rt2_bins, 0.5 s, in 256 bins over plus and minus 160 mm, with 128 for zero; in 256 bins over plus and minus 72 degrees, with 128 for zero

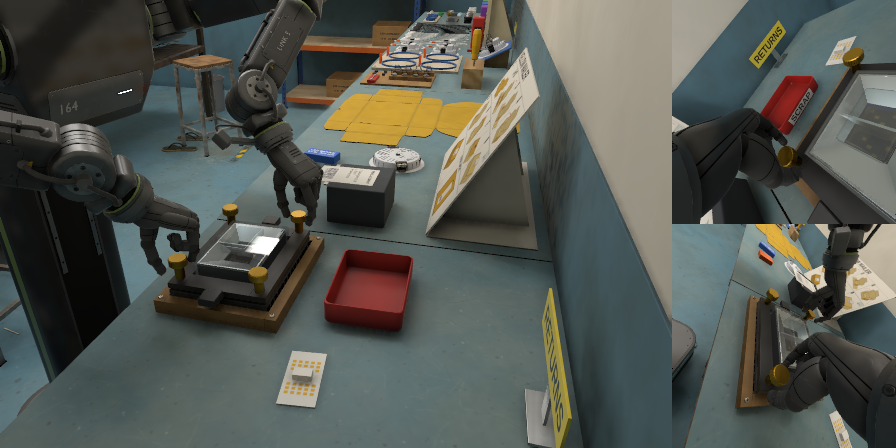R 423 -158 76, 0 -2 -100, 31 95 -2, 21, tips 12 17 104, 12 64 105, 5 37 57, -8 34 51, -18 33 46. L 499 39 78, -1 0 -100, -99 12 1, 20, tips 12 -16 104, 13 -63 105, 5 -36 58, -9 -34 50, -18 -33 45. Base. Camera 929 -600 473, -43 77 -47, 87 49 -1

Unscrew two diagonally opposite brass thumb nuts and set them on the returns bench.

0 128 128 128 129 127 61 188 128 128 128 128 127 128 128 127 132 128 128 129 128 128 131 128 129 127 128 129 61 188 128 128 128 128 128 128 128 128 131 127 127 131 128 127 128 128 128 128
